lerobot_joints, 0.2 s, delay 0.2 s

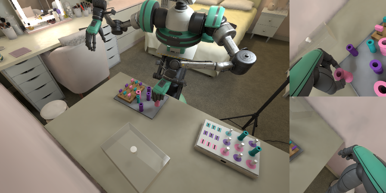R joints -4 63 48 129 74 -98 18, 382 -405 306, 0 0 -100, 100 0 0, 96, tips 15 -12 123, 21 106 124, 4 106 125, -13 107 122, -28 104 102. L joints 79 41 -86 116 42 -68 60, 482 33 101, -1 1 -100, -93 36 1, 15, tips 15 -25 124, 16 -67 125, 7 -44 68, -10 -40 60, -21 -40 54. Torso joints 235. Base. Camera 1023 209 719, -62 -30 -73, -42 91 -2
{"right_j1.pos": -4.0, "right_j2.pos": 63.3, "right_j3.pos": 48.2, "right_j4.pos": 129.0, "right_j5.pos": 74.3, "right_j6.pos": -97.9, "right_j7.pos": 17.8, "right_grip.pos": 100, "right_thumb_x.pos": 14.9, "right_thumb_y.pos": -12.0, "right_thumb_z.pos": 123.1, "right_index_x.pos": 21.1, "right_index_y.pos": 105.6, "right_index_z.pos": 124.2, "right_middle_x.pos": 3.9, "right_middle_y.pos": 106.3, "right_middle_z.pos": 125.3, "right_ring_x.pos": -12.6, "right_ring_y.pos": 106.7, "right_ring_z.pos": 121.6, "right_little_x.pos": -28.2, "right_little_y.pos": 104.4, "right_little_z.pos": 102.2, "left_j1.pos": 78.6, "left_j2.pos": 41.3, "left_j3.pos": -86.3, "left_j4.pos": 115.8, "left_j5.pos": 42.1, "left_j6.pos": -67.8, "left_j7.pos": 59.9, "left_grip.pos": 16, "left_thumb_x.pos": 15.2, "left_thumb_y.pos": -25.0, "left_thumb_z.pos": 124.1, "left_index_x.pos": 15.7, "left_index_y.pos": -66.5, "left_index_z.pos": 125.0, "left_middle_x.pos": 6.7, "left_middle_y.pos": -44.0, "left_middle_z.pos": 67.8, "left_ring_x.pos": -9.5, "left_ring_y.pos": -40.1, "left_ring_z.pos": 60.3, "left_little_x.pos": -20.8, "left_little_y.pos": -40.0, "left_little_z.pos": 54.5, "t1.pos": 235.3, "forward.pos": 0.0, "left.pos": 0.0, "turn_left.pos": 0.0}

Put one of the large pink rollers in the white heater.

{"right_j1.pos": -4.0, "right_j2.pos": 63.3, "right_j3.pos": 48.1, "right_j4.pos": 129.0, "right_j5.pos": 74.2, "right_j6.pos": -97.9, "right_j7.pos": 17.8, "right_grip.pos": 100, "right_thumb_x.pos": 14.9, "right_thumb_y.pos": -12.0, "right_thumb_z.pos": 123.1, "right_index_x.pos": 21.1, "right_index_y.pos": 105.6, "right_index_z.pos": 124.2, "right_middle_x.pos": 3.9, "right_middle_y.pos": 106.3, "right_middle_z.pos": 125.3, "right_ring_x.pos": -12.6, "right_ring_y.pos": 106.7, "right_ring_z.pos": 121.6, "right_little_x.pos": -28.2, "right_little_y.pos": 104.3, "right_little_z.pos": 102.2, "left_j1.pos": 80.1, "left_j2.pos": 53.8, "left_j3.pos": -84.1, "left_j4.pos": 116.5, "left_j5.pos": 46.1, "left_j6.pos": -66.4, "left_j7.pos": 58.9, "left_grip.pos": 1, "left_thumb_x.pos": 16.0, "left_thumb_y.pos": -37.9, "left_thumb_z.pos": 121.1, "left_index_x.pos": 17.4, "left_index_y.pos": -52.9, "left_index_z.pos": 121.2, "left_middle_x.pos": 6.7, "left_middle_y.pos": -44.1, "left_middle_z.pos": 62.9, "left_ring_x.pos": -9.5, "left_ring_y.pos": -41.1, "left_ring_z.pos": 57.3, "left_little_x.pos": -21.3, "left_little_y.pos": -41.0, "left_little_z.pos": 51.2, "t1.pos": 235.6, "forward.pos": 0.1, "left.pos": 0.2, "turn_left.pos": 0.0}
